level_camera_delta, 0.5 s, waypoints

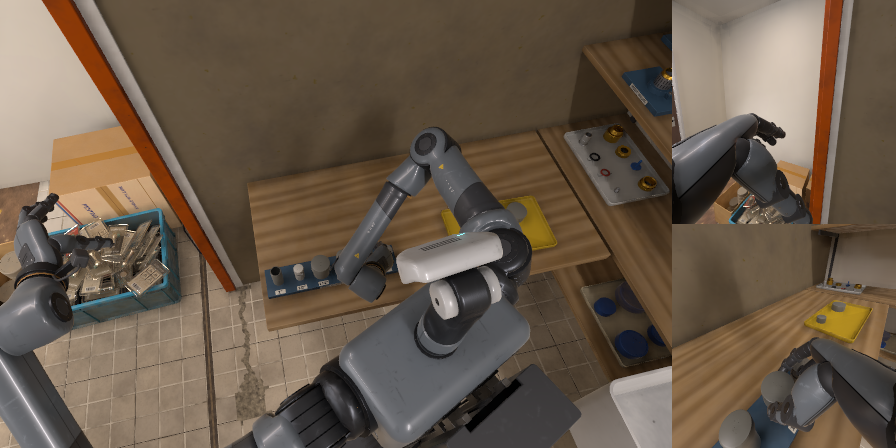R 66 1117 558, -39 81 44, 82 9 56, 25, tips 17 19 123, 26 76 125, 6 45 63, -14 43 56. L -463 638 384, 13 67 73, 81 36 -47, 96, tips 17 13 122, 29 -106 123, 6 -107 125, -18 -107 121. Camera 1208, -2 86 51, 100 2 0

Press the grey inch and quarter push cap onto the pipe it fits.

R500496500498500499485t504541485i497458483m500500500r500500500 L499500502500500500500
